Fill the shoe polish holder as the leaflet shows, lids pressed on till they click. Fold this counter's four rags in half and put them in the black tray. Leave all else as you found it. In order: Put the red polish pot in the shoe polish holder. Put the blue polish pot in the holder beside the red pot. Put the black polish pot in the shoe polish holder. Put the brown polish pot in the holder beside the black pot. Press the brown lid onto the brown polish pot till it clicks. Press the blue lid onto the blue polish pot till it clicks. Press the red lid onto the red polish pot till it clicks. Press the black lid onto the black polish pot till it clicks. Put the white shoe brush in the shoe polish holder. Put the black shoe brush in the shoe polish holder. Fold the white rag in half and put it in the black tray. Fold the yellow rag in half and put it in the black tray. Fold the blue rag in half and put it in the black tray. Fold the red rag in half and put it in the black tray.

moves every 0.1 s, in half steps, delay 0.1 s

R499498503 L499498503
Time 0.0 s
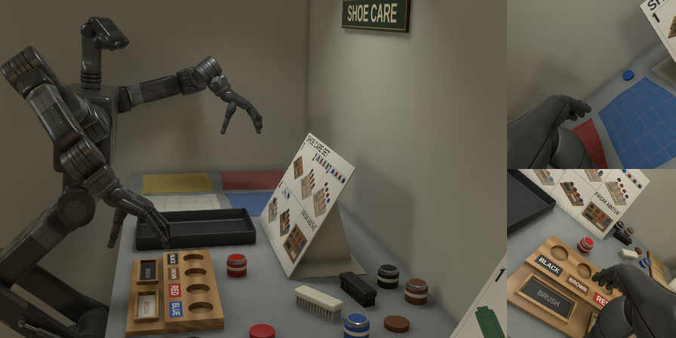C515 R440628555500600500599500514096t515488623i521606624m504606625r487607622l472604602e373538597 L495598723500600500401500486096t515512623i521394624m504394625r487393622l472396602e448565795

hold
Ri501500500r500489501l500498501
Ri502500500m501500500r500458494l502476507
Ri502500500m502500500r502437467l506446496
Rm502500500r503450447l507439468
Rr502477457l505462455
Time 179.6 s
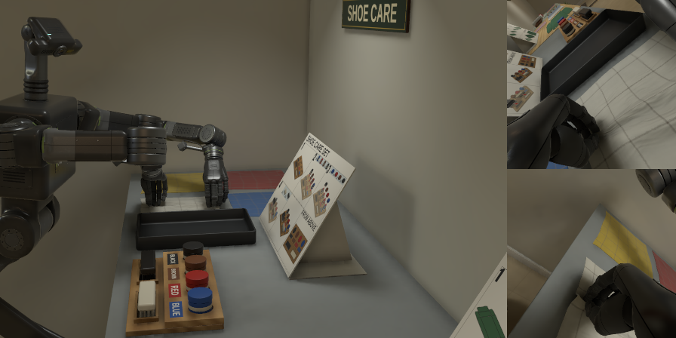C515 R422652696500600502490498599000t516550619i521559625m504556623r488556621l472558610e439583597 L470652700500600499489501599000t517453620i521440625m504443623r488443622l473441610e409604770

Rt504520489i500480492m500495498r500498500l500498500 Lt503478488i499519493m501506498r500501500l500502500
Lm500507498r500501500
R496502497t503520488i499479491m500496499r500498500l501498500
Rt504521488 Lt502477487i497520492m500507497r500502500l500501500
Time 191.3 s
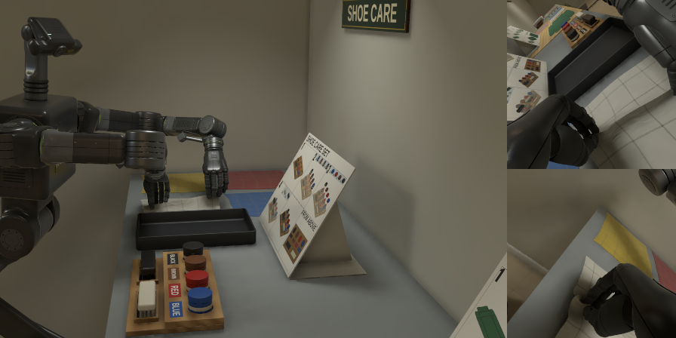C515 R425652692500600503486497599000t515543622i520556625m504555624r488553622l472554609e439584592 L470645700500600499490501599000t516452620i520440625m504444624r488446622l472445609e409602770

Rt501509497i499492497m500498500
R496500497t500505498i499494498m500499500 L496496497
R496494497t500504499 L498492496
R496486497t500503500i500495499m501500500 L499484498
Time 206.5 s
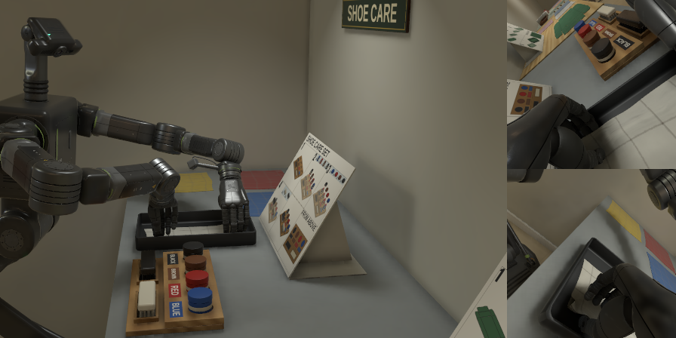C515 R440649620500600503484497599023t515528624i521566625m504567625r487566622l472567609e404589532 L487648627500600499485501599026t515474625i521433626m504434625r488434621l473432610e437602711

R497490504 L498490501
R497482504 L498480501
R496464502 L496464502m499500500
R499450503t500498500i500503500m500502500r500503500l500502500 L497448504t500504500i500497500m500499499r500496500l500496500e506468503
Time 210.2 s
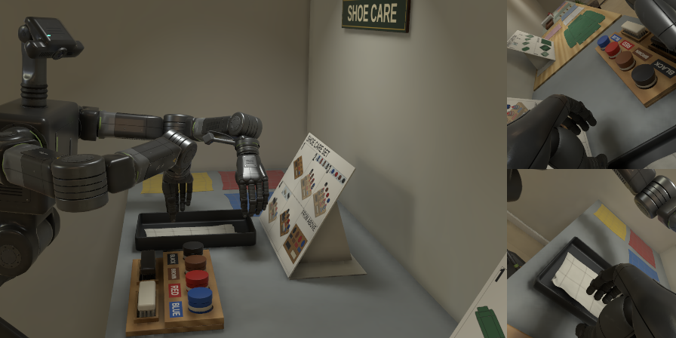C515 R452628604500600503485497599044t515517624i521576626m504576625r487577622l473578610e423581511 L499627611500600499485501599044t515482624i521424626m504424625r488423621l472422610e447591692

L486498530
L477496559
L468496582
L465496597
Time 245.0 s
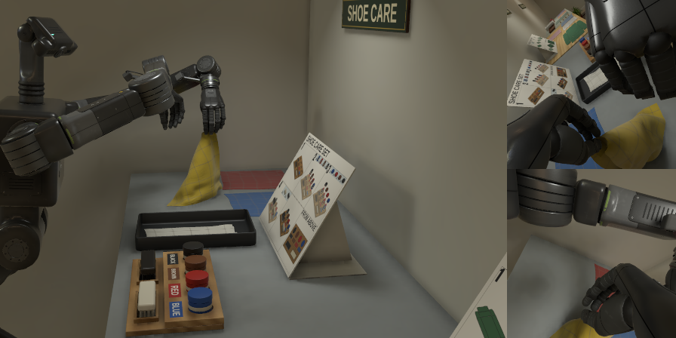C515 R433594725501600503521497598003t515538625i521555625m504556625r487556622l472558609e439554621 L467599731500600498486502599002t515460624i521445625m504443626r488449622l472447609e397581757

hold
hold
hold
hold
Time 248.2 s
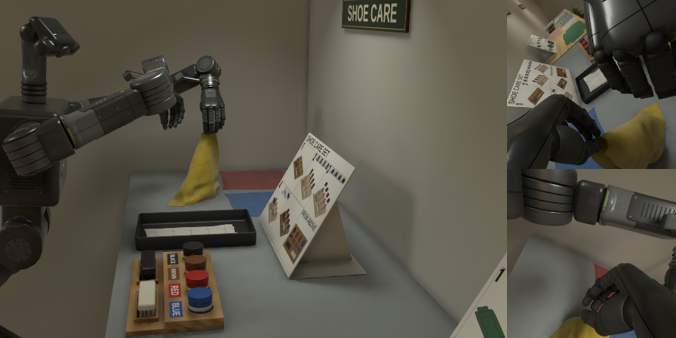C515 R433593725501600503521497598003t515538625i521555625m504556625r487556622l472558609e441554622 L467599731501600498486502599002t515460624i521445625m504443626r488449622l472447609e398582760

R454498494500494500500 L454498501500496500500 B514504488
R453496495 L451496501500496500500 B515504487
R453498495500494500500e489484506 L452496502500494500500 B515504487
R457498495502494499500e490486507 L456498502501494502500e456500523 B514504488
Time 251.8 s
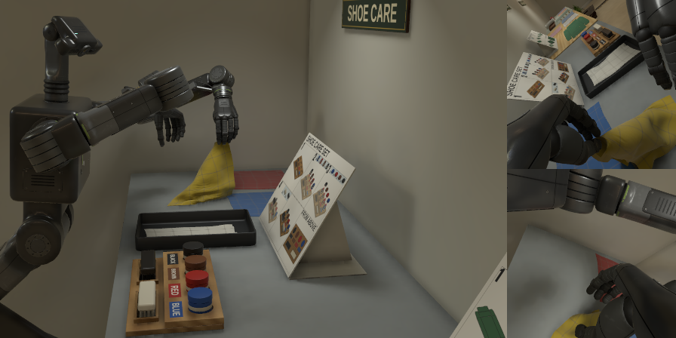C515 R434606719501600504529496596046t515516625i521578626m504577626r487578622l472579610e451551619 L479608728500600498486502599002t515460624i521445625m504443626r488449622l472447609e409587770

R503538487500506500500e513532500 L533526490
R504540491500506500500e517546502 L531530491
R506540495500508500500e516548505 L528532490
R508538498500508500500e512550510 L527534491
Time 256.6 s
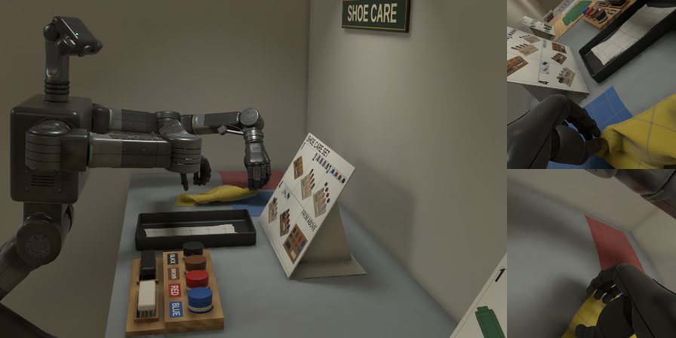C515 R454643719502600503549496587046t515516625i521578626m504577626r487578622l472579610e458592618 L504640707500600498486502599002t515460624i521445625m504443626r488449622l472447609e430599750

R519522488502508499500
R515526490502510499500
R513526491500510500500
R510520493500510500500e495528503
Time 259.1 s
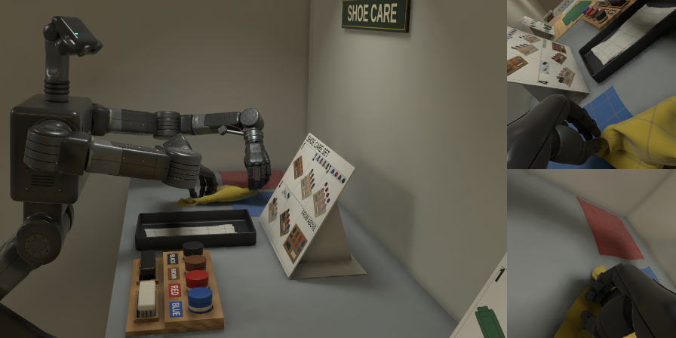C515 R459652716502600503557496582019t516534622i521567624m504570625r487569622l472571610e457601616 L504640707500600498486502599002t515460624i521445625m504443626r488449622l472447609e430599750

Rt499481502
Rt499484502
R499498498t499485501
hold
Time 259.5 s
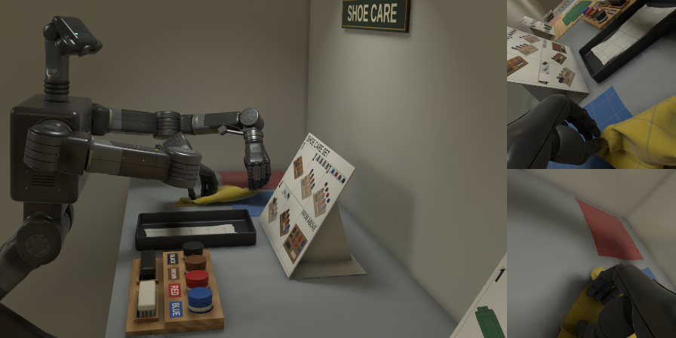C515 R460652717503600503557496582037t515521624i521573625m504574626r487574622l472575610e457601616 L504640707500600498486502599002t515460624i521445625m504443626r488449622l472447609e430599750

hold
Rt500495500m500499500
Rt500498500
Rt500496500i500503501m500503500r500503500l500504500
R495502496t500497500
R495504494t500498500i500500501m500499500r500499500l500500499
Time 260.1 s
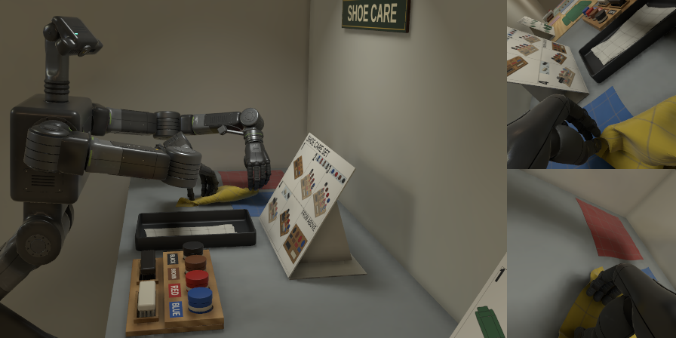C515 R460652717502600503557496582047t515513625i521575626m504575626r487575622l472577610e457601616 L504640707500600498486502599002t515460624i521445625m504443626r488449622l472447609e430599750

Rt500505500i500497500m500498500
R496504493t501506500l500498500
Rt501504499i500496499m500499499r500497500l500497500
Rt502514498i500492498m500496499r500493500l500493500
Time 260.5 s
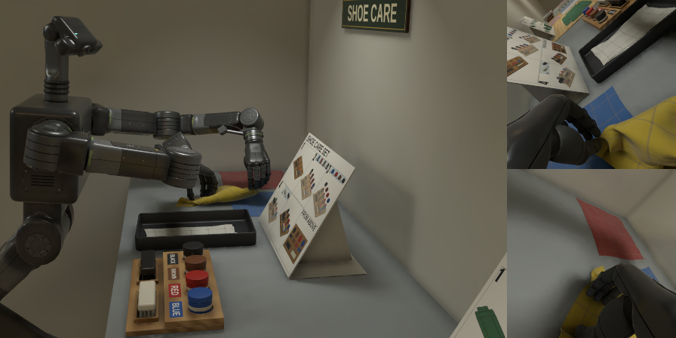C515 R459652716502600503557496582042t514516625i521573626m504574626r487574622l472576609e457601616 L504640707500600498486502599002t515460624i521445625m504443626r488449622l472447609e430599750

Rt501504500i500501500m500499500r500501500l501500500
R500504500502500499500t501504500m500501500l500503500
Rt501502500i500502501m500501501r500500499l501500500
Rt501510498i500495499m500498499r500493500l500494500
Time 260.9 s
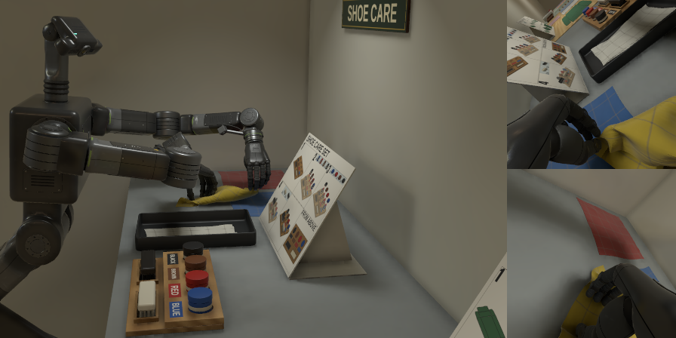C515 R459652716502600503557496582041t514517624i521573626m504573625r487573622l473575609e457601616 L504640707500600498486502599002t515460624i521445625m504443626r488449622l472447609e430599750

R499504498t501502500i500498500m500498500r500498500l500498500
Rt501514498i500495499m500497499r500496500l500496500
Rt501501500i500502500m500501500r500501500l500501500
Rt501509499i500497499m500499500r500498500l500498500
Rt501501501i500503501m500501501r500501500l500501500
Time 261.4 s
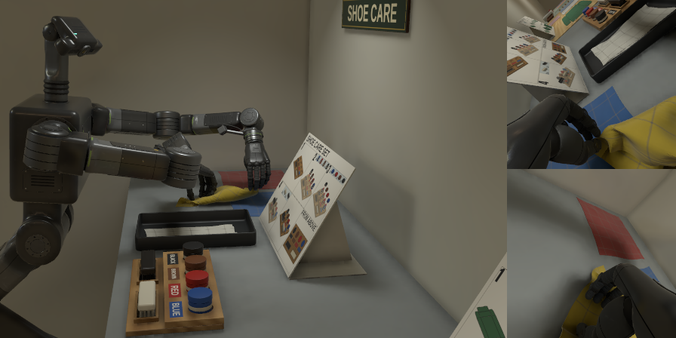C515 R459652716502600503557496582036t514518624i521569625m504571625r487568622l473570609e457601616 L504640707500600498486502599002t515460624i521445625m504443626r488449622l472447609e430599750

Rt501509499i500498500m500499500r500498500l500498500
Rt502519497i500493499m500497499r500498500l500497500
Rt501504500i501500500m500499500r500502500l500502500
Rt501511499i500498500m500498500r500498500l500498500
Rt501499501i500503501m500499501r500501500l500501500
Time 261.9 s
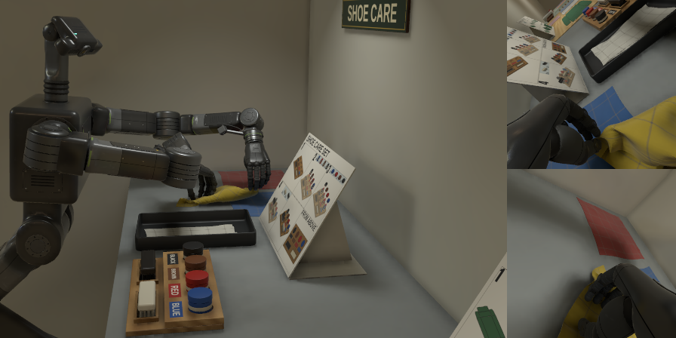C515 R459652716502600503557496582028t515524624i521566625m504569625r487568622l472569609e457601616 L504640707500600498486502599002t515460624i521445625m504443626r488449622l472447609e430599750

Rt501508499i500497500m500499500r500496500l500496500
Rt501501500i500501500r500499500l500499500
Rr500498500l500499500
Rt501510498i500497499m500498499r500497500l500497500
Rt500504500i500499500m500497500r500501500l500501500
Rt501509498i500498499m500499500r500498500l500498500
Rt502522494i500492498m500496499
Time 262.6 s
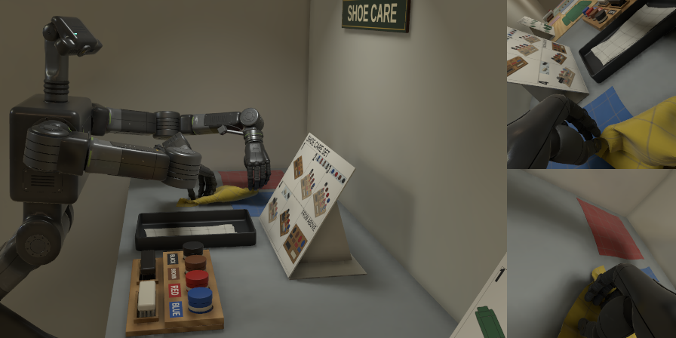C515 R459652716502600503557496582025t514525624i521564625m504566625r487564622l472566609e457601616 L504640707500600498486502599002t515460624i521445625m504443626r488449622l472447609e430599750

Rt501502500i500502501m500501501r500501500l500501500
Rt501508498i500498500m500498500r500498500l500498500
Rt501510497i500496499m500496499r500497500l500497500
Rt501510497
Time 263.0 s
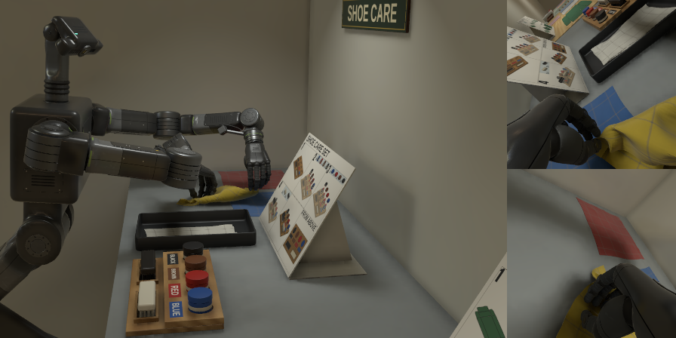C515 R459652716502600503557496582011t516536622i521561624m504564625r487563622l472565609e457602616 L504640707500600498486502599002t515460624i521445625m504443626r488449622l472447609e430599750

Rt502516494i499490497m500494498r500497500l501497500
Rm500495499r500497500
Rt502515493i499488496m500495499l500498500
Rt502516493i500487496m500495499r500498500l500498500
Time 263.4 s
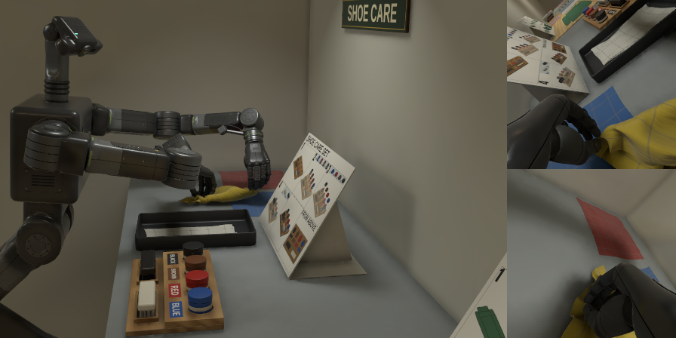C515 R459653716503600504557496582000t516544620i520558624m504559623r487559622l473561609e457602616 L504640707500600498486502599002t515460624i521445625m504443626r488449622l472447609e430599750

Rt502520490i500485494m501494498r500498500l500497500
Rt502521490i500484494m501493498r500497500l500497500
Rt502521489i499483494l500497500
Ri498482493m500492497r500497500
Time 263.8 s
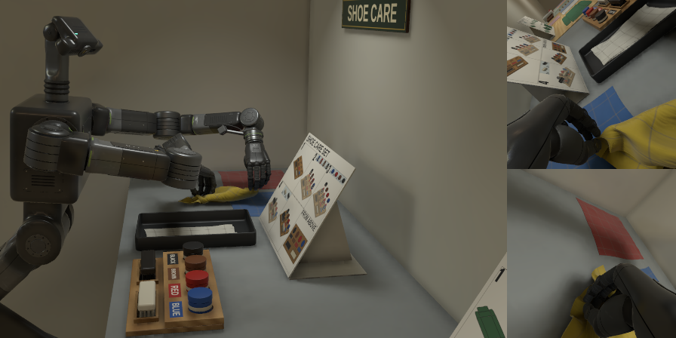C515 R459652716503600504557496582000t517547620i522558624m504557624r487556622l472558609e457602615 L504640707500600498486502599002t515460624i521445625m504443626r488449622l472447609e430599750

Rm500493497l500498500
Rt503517491i498483493r500498500l500498500
Rt503515493i500484494m501494498
Rt503514494i500485495
Rt502512495r500499500l500499500
Rt502511495i499486495m500494498r500498500
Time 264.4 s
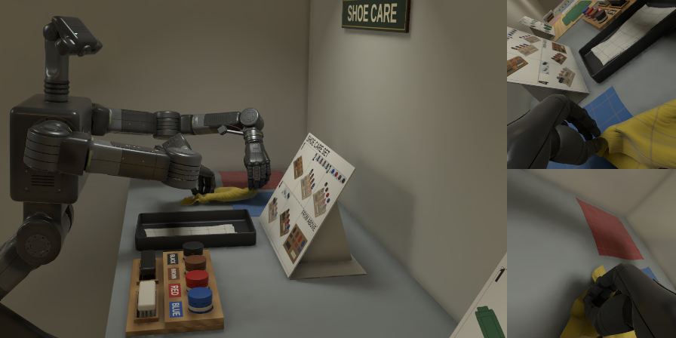C515 R459652716503600504557495582000t516548620i521558625m504556624r487553622l472555609e457602615 L504640707500600498486502599002t515460624i521445625m504443626r488449622l472447609e430599750

Rt501508497i499488496m500495499l500498500
Rt501505499i499490497m500496499
R498500496t501503499i499491497
R498496496t500501500i500492498m500497499r500499500 L498494496
R498490496t500499501i500493498m500498499l500499500 L498492496
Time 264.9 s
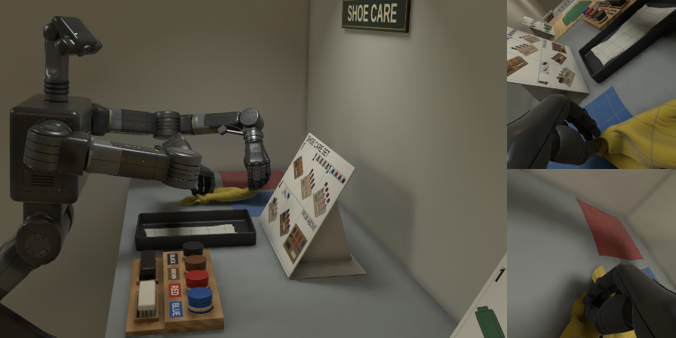C515 R459652716503600504557495582000t515546621i521557626m504555625r487551622l472553609e457602615 L504640707500600498486502599002t515460624i521445625m504443626r488449622l472447609e430599750

R497484495t500497501i500495498 L495490496
R497480495t500498501i499496499r500499499 L495490496
R495478496t500498501i500499500 L495490496
R495478496t500498501r500499500 L497490495
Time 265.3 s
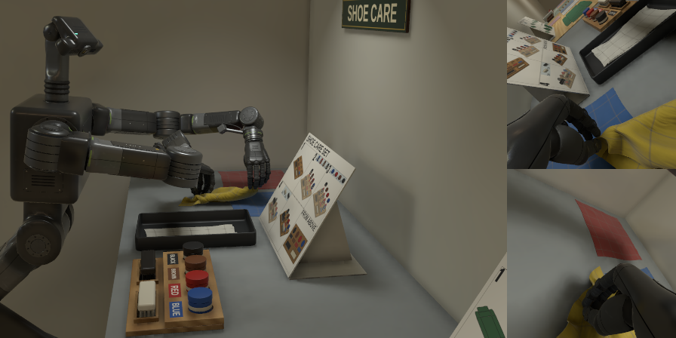C515 R459650715503600503557496582000t515542623i521553625m504554624r487550621l472552609e458600615 L503639706500600498486502599002t515460624i521445625m504443626r488449622l472447609e429598750

R495478496m500501501 L495492496
R497478495t500499500l501499500 L495492496
R495478496r500499500 L495490496
R495480496t500497501i500502500m500502500r500507500l500505500 L497490495
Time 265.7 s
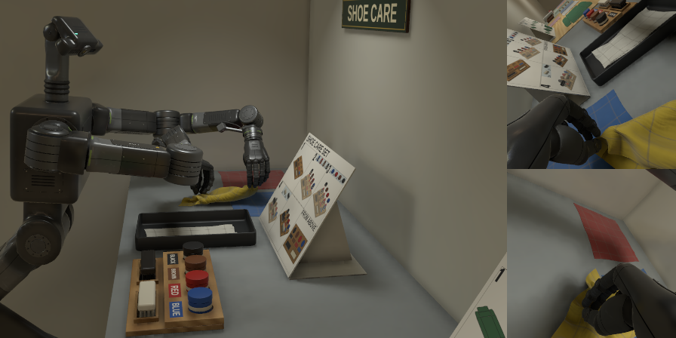C515 R458646715503600504557496582000t515541624i521553625m504554625r487549622l472551609e458599615 L503637706500600498486502599002t515460624i521445625m504443626r488449622l472447609e429598750

R496482497l500505500 L497492495
R498486496l500505500 L497494495
R498490496l500504500
R498494496
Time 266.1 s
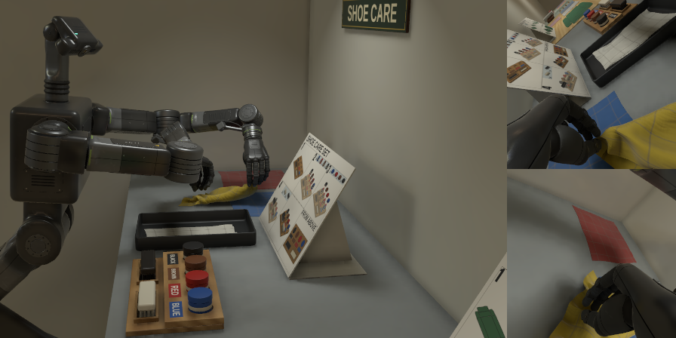C515 R458643715503600503557496582003t514538625i521555625m504556625r487556622l473556609e458597615 L503636705500600498486502599002t515460624i521445625m504443626r488449622l472447609e429597750

hold
L497496499
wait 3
R500498500498504501500t501496500i500504500m500503500r500504500l500503500 L498498496
R503500501496506502500t501491500i500510500m500509500r500509500l500507500
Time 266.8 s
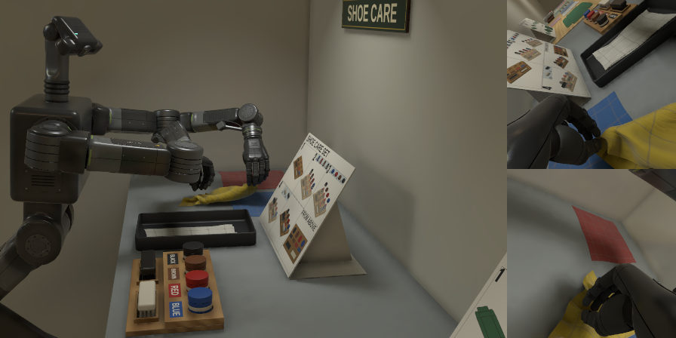C515 R458643715503600503557496582003t514538625i521555625m504556625r487556622l472559609e458597614 L503636705500600498486502599002t515460624i521445625m504443626r488449622l472447609e429597750

R505500502498506501500t500486500i500515500m500513500r500514500l501510500
R505500502t500483499i500517500m500517500r500517500l500514500
R505500502t500486499i500514500m500514500r500513500l500513500
R505500502t500491500r500508500l500512500
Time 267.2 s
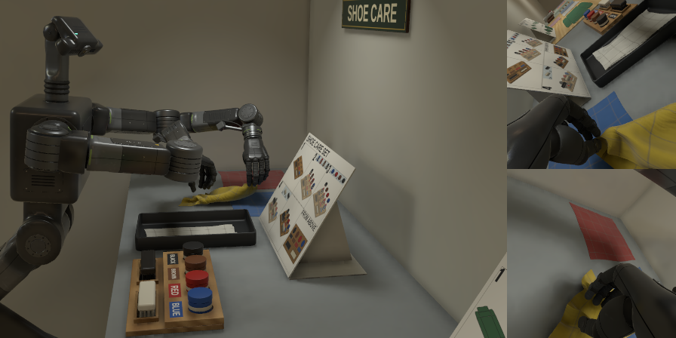C515 R459643715502600502560497580030t515524625i521570625m504569625r487571622l473569609e458597616 L503636705500600498486502599002t515460624i521445625m504443626r488449622l472447609e429597750

R507502501
R504500500l500503500
R502500499
hold
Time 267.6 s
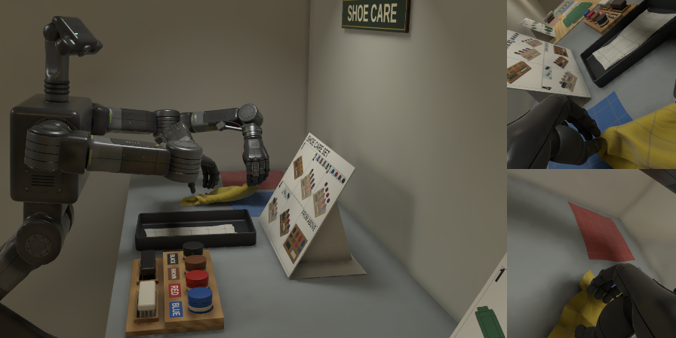C515 R461644716502600502560497580048t515515624i521578625m504578625r487578622l473581609e458597616 L503636705500600498486502599002t515460624i521445625m504443626r488449622l472447609e429597750

hold
hold
R499504498
R499512498
R499518498
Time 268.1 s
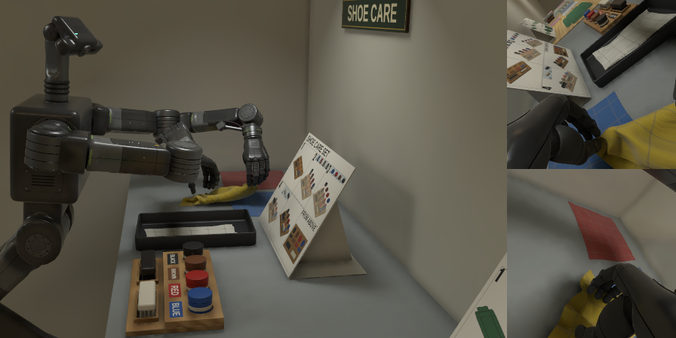C515 R461645716502600502560497580048t515515624i521578625m504578625r487578622l472581609e458597616 L503636705500600498486502599002t515460624i521445625m504443626r488449622l472447609e429597750

R499520498e498506501
R499520498
R498520496500500500500
R498518496
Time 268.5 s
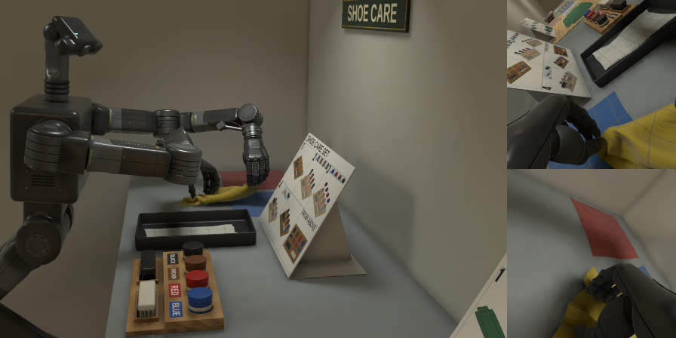C515 R461649716502600502560497580048t515515624i521578625m504578625r487578622l472581609e457599616 L503636705500600498486502599002t515460624i521445625m504443626r488449622l472447609e429597750

R499516498
R499510498
R497506499
R496504497
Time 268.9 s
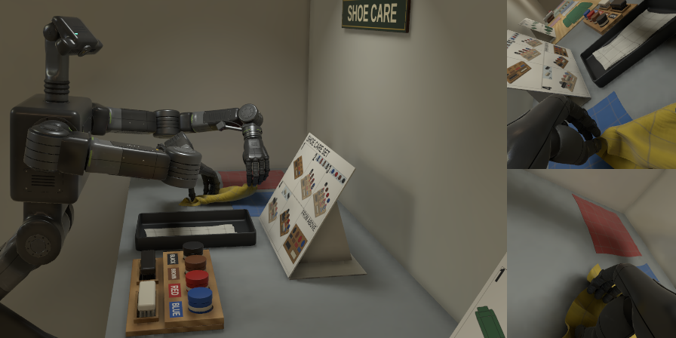C515 R461652716502600502560497580048t515515624i521578625m504578625r487578622l472581609e457601616 L503636705500600498486502599002t515460624i521445625m504443626r488449622l472447609e429597750

Rt500504500i500498500m500498500r500497500l500498500
R499504498t501507499i500497500m500499500r500495500l500494500
Rt502520496i499490499m501495499r500495500
Rt503533491i499484497m501492498l500496500
Rt503532491i499485497m500491498r500497500l500497500
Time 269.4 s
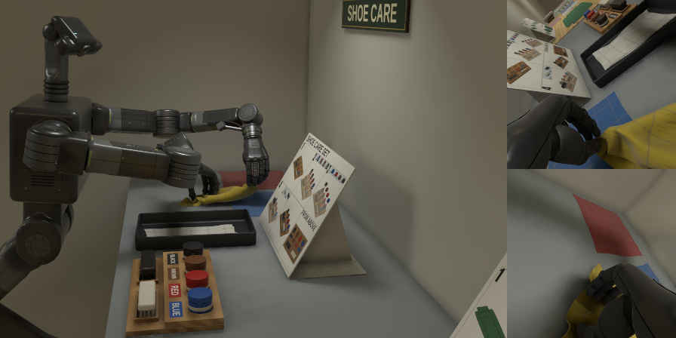C515 R461652716501600502560498580034t515524623i521571625m504575624r487574622l472575609e457601616 L503636705500600498486502599002t515460624i521445625m504443626r488449622l472447609e429597750

R499500498t502514496i500492498m500493499r500494500l500495500
Rt500497503i500498501m500495501r500492500l500493500
Rt499491505i500501501r500493500l500493500
Rt499491504i500502501m500498501
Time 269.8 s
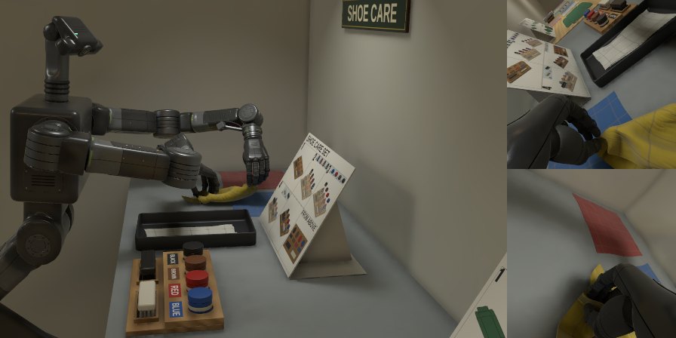C515 R461653716502600502560497580006t517543619i520562623m504567624r487567622l472569609e457601616 L503636705500600498486502599002t515460624i521445625m504443626r488449622l472447609e429597750

Rt499491503i500503501m500499500r500499500l500499500
Rt499488502i501506501m500502500r500504500l500504500
Rt499487503i501507502m500503501r500506500l500507500
Rt499487502i501507501m500504501
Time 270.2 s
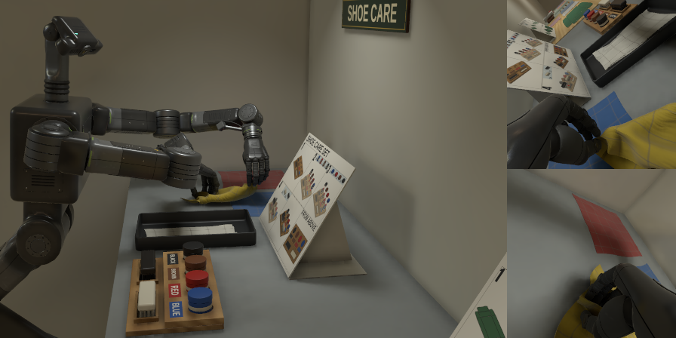C515 R461652716502600502560497580018t516534622i521566624m504568624r487567622l472569610e457601616 L503636705500600498486502599002t515460624i521445625m504443626r488449622l472447609e429597750

Rt499487502i500505501
Rt499486502i500504501
Rt500487502i500503500
Rt500487502i500501500
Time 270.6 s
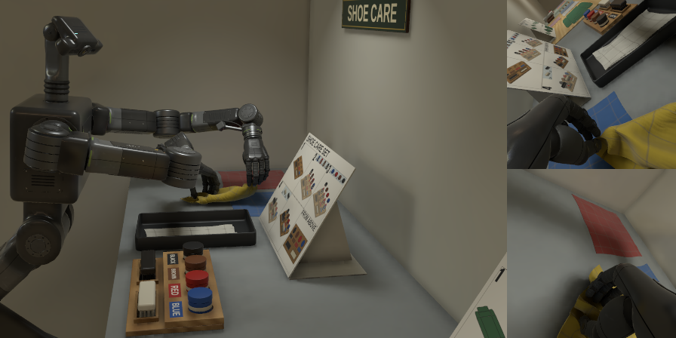C515 R461652716502600502560497580030t514526624i521572626m504571625r487571622l472573610e457601616 L503636705500600498486502599002t515460624i521445625m504443626r488449622l472447609e429597750

Ri500499500
Rt501497501i500499500r500496500l500496500
Rt502510498i500494499m500497499r500495500l500495500
Rt503520494i499489497m500494498
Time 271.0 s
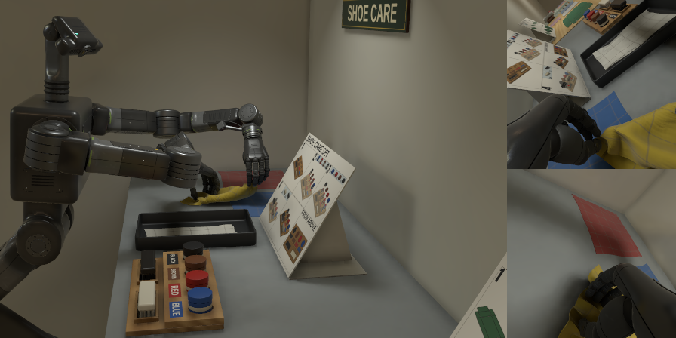C515 R461652716502600502560497580031t514525624i521572626m504571625r487569622l472571610e457601616 L503636705500600498486502599002t515460624i521445625m504443626r488449622l472447609e429597750

Rt504525492i499486497m500492498l500497500
Rt503518494i500491498r500498500
Rt501504500i500497500r500497500l501497500
Rt499496503i500500501m500498501r500496500l501496500
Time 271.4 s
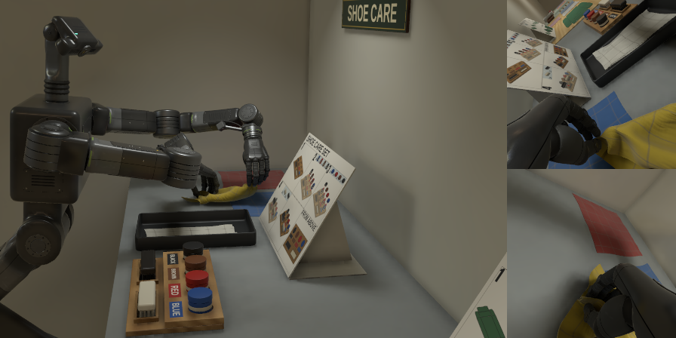C515 R461653716502600502560497580002t517545618i521560623m504564623r487565622l472567610e457601616 L503636705500600498486502599002t515460624i521445625m504443626r488449622l472447609e429597750

Rt499497502r500496499
Rt499497502m500498501r500496499l500496500
Rt499497501
Rt499495502i500501500r500497500
Rt500495502i500502501l500498500
Rt500495502
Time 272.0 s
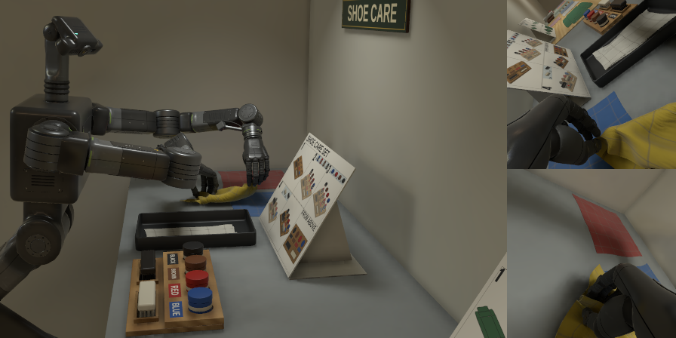C515 R461652716502600502560497580008t515539622i520561624m504563625r487559621l473561610e457601616 L503636705500600498486502599002t515460624i521445625m504443626r488449622l472447609e429597750

hold
Rt500498501r500499500
R498500496t500504499i500498499m500497499
Rt501511496i500494498m500495499l500499500
R498498496t503522491i500487496m500493498r500499500
R499496498t504525486i500485494m500492497
R498496496t503523488m500491497r500499500l500499500
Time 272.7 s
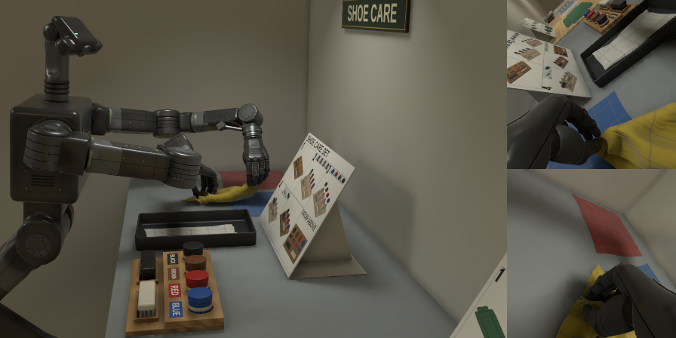C515 R461652716502600502560497580000t517545621i521559624m504560624r487557621l472559610e457601616 L503636705500600498486502599002t515460624i521445625m504443626r488449622l472447609e429597750

Rt502523488i499484494r500498500
Rm501492497l500498500
Ri498482494m501492497r500498500
Rt502521489i498483494r500498500l500498500
